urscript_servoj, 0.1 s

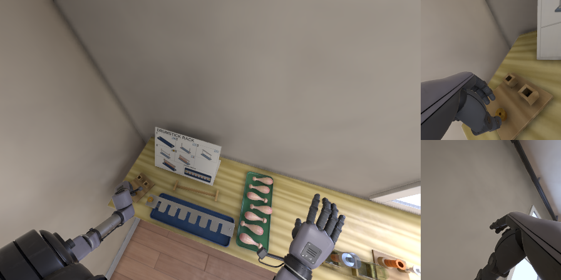R joints -25 3 138 164 14 -164, 447 -165 519, 89 -5 -45, 45 1 89, 96, tips 15 -12 123, 26 105 124, 5 106 125, -16 106 122, -40 102 103. L joints -27 25 67 -24 -38 106, 175 571 70, -1 -1 -100, -26 -96 1, 34, tips 15 -22 124, 23 -71 125, 5 -71 125, -11 -40 66, -27 -38 59. Torso joints 783. Base. Camera 218 38 1043, 45 30 -84, 55 -83 0
servoj([-0.4296, 0.0523, 2.4052, 2.8579, 0.2419, -2.8574]) # right
rq_move(0) # right
set_thumb([0.015, -0.012, 0.123]) # right
set_index([0.026, 0.105, 0.124]) # right
set_middle([0.005, 0.106, 0.125]) # right
set_ring([-0.016, 0.106, 0.122]) # right
set_little([-0.040, 0.102, 0.103]) # right
servoj([-0.4732, 0.4391, 1.1646, -0.4152, -0.6612, 1.8489]) # left
rq_move(166) # left
set_thumb([0.015, -0.022, 0.124]) # left
set_index([0.023, -0.071, 0.125]) # left
set_middle([0.005, -0.071, 0.125]) # left
set_ring([-0.011, -0.040, 0.066]) # left
set_little([-0.027, -0.038, 0.059]) # left
set_torso([0.783])
set_base([0.000, 0.000, 0.0000])

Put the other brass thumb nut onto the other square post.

servoj([-0.4726, 0.4371, 1.1590, -0.4253, -0.6565, 1.8637]) # left
rq_move(167) # left
set_thumb([0.015, -0.023, 0.124]) # left
set_middle([0.005, -0.070, 0.125]) # left
